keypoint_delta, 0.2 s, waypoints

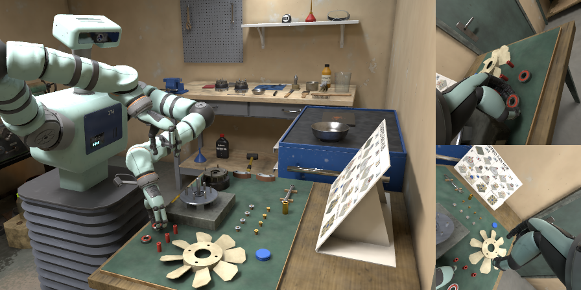R -145 308 861, 0 100 0, 93 0 -37, 31, tips 12 9 104, 13 69 105, 5 37 62. L -201 553 921, 0 100 0, -62 0 79, 26, tips 13 -20 104, 21 -58 105, 6 -58 104. Base. Camera 583, -1 32 95, 100 4 0

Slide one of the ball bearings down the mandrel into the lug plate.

R500500500504500499496500502t500500500i500499500 L507474505509499488492499513t501487496i499508498m500506498 B500500500
